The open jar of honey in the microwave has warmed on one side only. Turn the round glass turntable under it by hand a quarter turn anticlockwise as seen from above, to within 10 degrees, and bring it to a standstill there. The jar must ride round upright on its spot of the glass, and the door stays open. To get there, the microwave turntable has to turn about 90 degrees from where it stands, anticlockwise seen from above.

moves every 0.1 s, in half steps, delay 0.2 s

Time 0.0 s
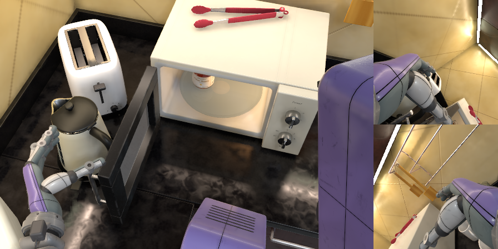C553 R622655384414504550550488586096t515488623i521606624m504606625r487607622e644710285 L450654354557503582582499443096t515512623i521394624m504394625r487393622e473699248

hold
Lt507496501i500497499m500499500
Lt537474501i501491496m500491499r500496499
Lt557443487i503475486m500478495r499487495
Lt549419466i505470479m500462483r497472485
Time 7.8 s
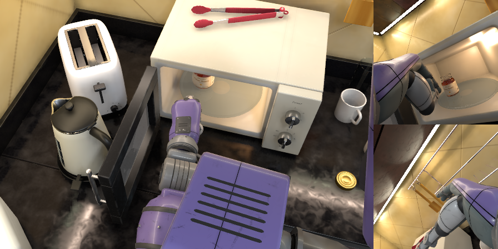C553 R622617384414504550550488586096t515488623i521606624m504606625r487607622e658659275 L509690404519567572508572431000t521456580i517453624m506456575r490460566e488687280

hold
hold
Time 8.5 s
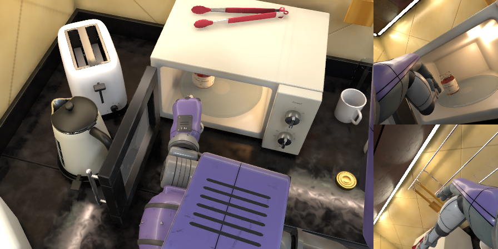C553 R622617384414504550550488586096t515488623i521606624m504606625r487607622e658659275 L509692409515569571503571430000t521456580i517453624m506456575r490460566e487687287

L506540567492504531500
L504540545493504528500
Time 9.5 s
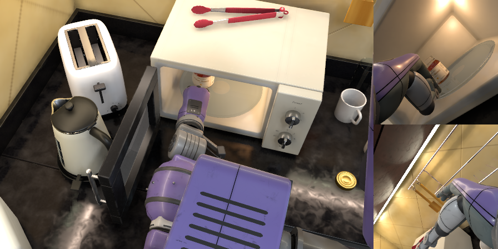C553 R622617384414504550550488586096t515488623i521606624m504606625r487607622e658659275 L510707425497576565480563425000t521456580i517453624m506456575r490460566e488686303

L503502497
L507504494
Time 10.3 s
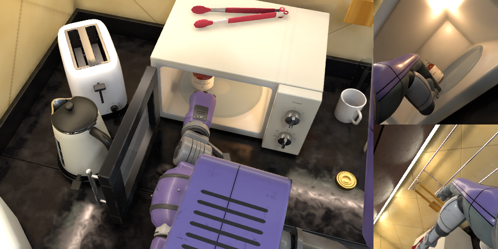C553 R622617384414504550550488586096t515488623i521606624m504606625r487607622e658659275 L516708420500575566477565427000t521456580i517451625m506456575r490460566e490687299

L549502491500508500500i500502499
L551502496500508500500
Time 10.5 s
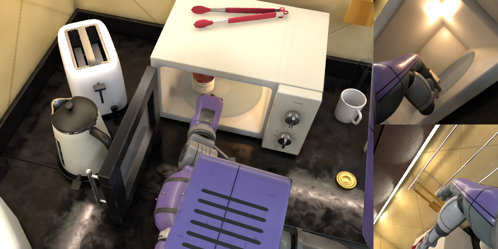C553 R622617384414504550550488586096t515488623i521606624m504606625r487607622e658659275 L521708419502574567476565428000t521456580i517451625m506456575r490460566e492688298

L551500501500506500500
L549502506500506500500i499499501
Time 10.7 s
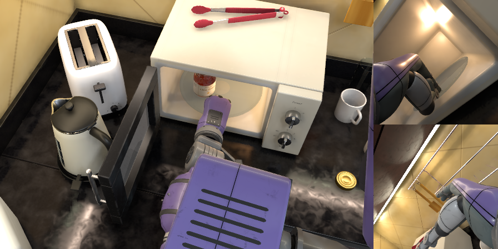C553 R622617384414504550550488586096t515488623i521606624m504606625r487607622e658659275 L526708418504574567474565429000t521456580i517453624m506456575r490460566e494688298

L547502512497508501500
L547500518497508501500
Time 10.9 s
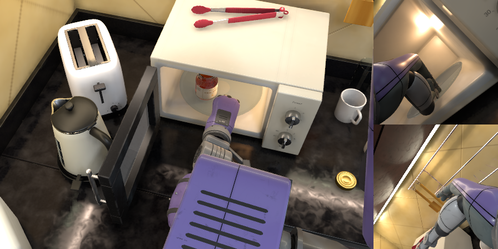C553 R622617384414504550550488586096t515488623i521606624m504606625r487607622e658659275 L531708419505574567472565430000t521456580i517452624m506456575r490460566e497688300

L539500522497506501500i500501499
L534500522498506499500i500503499
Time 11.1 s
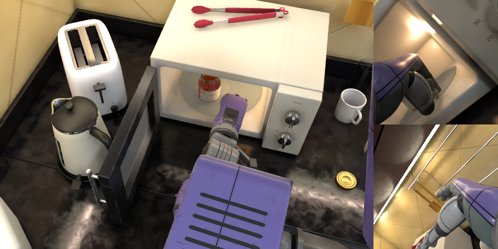C553 R622617384414504550550488586096t515488623i521606624m504606625r487607622e658659275 L536708420506575566470565430000t521456580i517451625m506456575r490460566e498688302

L525500518498504499500i500502500
L519500516498504499500
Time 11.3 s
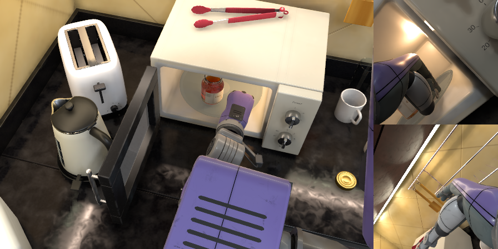C553 R622617384414504550550488586096t515488623i521606624m504606625r487607622e658659275 L540708423508575565468564430000t521456580i517452624m506456575r490460566e500687306

L513500511i500502499
L507502509i500501500
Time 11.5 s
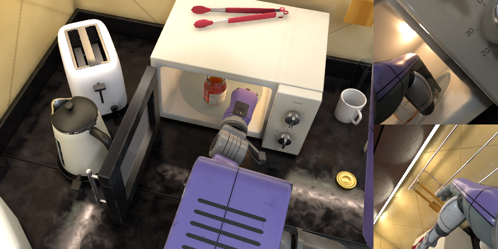C553 R622617384414504550550488586096t515488623i521606624m504606625r487607622e658659275 L542708424509576565468564430000t521456580i517452625m506456575r490460566e500687308

hold
L502502501
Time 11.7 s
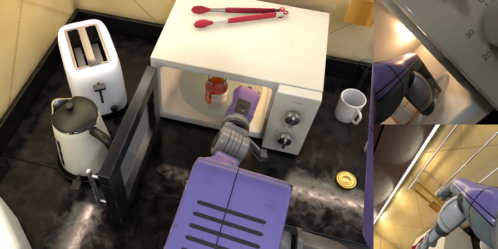C553 R622617384414504550550488586096t515488623i521606624m504606625r487607622e658659275 L543708425509576565467564430000t521456580i518454624m506456575r490460566e501687309

Li500499500
hold
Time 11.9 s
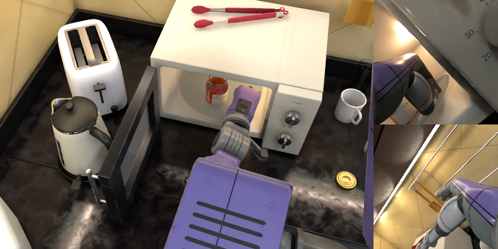C553 R622617384414504550550488586096t515488623i521606624m504606625r487607622e658659275 L543708425509576565467564430000t521456580i517454624m506456575r490460566e501687309

Li499498501
L503502503499502502500
L504502506
L507502509
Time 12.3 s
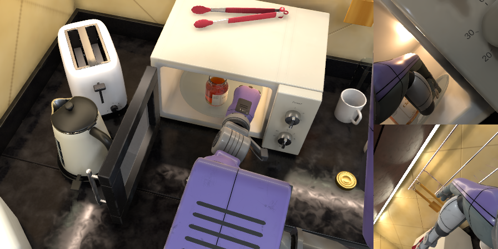C553 R622617384414504550550488586096t515488623i521606624m504606625r487607622e658659275 L543708426509576565467563430000t521456580i517453624m506456575r490460566e501687310

L507502509498502499500
L506502507
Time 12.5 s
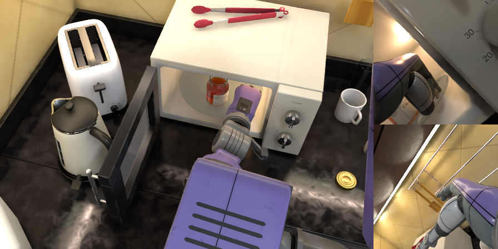C553 R622617384414504550550488586096t515488623i521606624m504606625r487607622e658659275 L544708426509576564466563430000t521456580i517453624m506456575r490460566e501686311

L504500506
hold
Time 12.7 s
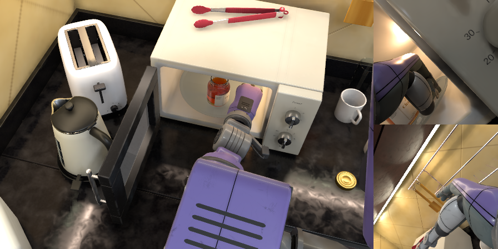C553 R622617384414504550550488586096t515488623i521606624m504606625r487607622e658659275 L544708427510576564466563430000t521456580i517452625m506456575r490460566e500686312

L501502503
hold
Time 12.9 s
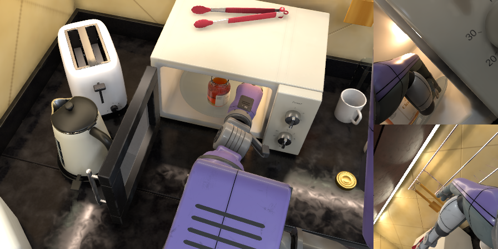C553 R622617384414504550550488586096t515488623i521606624m504606625r487607622e658659275 L545708428510576564466563430000t521456580i517452625m506456575r490460566e501686312

hold
L500492500
L500484500
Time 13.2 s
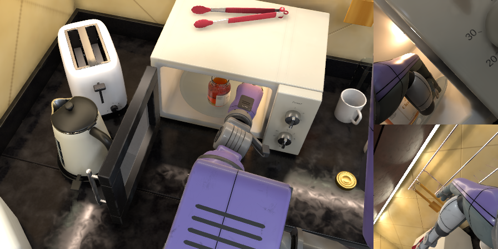C553 R622617384414504550550488586096t515488623i521606624m504606625r487607622e658659275 L545708428510576564466563430000t521456580i517452625m506456575r490460566e501686312

L499478497
L497476492503500499500i500499500
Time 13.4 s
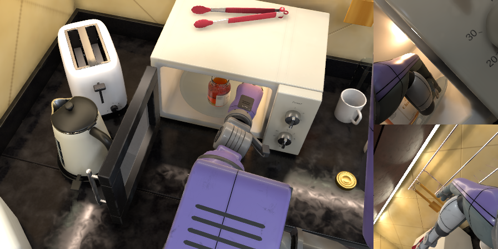C553 R622617384414504550550488586096t515488623i521606624m504606625r487607622e658659275 L545707428510577564466563430000t521456580i517452624m506456575r490460566e500686312

L490468477503500497500
L481462460504500495500
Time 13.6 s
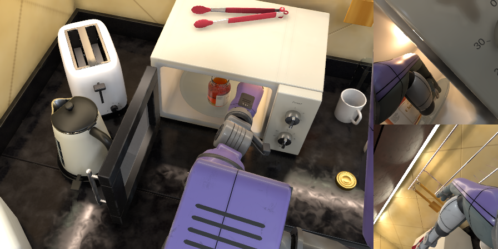C553 R622617384414504550550488586096t515488623i521606624m504606625r487607622e658659275 L545705427510576564466563430000t521456580i517453624m506456575r490460566e500686312

L472462440504498495500i500498501
L465464426505498493500t500499500i500498501
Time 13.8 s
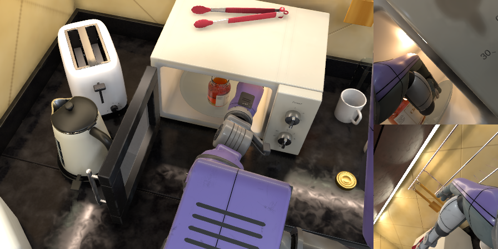C553 R622617384414504550550488586096t515488623i521606624m504606625r487607622e658659275 L543701424511575565467564431000t521457580i518454624m506456575r490460566e497687308

L462468416507498494500
L460472416507500494500
